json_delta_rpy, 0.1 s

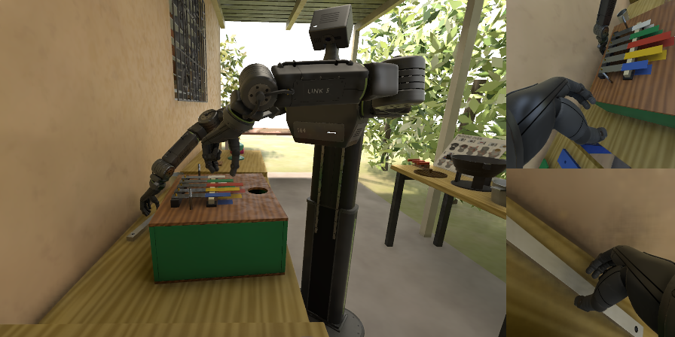R 475 -567 864, -11 18 -98, 51 -83 -21, 40, tips 13 13 105, 18 65 105, 4 66 105, -10 66 102, -23 68 92. L 590 -21 1175, 0 0 -100, -8 100 0, 41, tips 13 -12 104, 20 -66 105, 6 -65 105, -8 -34 55, -18 -32 50. Base. Camera 972 364 1318, -76 -59 -25, -62 79 2

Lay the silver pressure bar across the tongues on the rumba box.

{"right": {"position": {"x": 0.0, "y": -1.0, "z": -0.5}, "grip": 0.50}}
